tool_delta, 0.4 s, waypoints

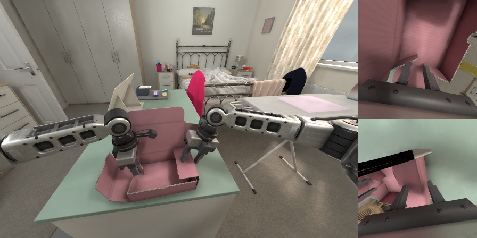R 43 381 312, -37 93 -7, 91 38 17, 50. L -159 387 281, 4 100 5, 20 4 -98, 32. Base. Head -8 32. Camera 459, 0 53 85, 100 0 0

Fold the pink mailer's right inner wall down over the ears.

R501491509471500500504 L500507514496499501501 B500500500
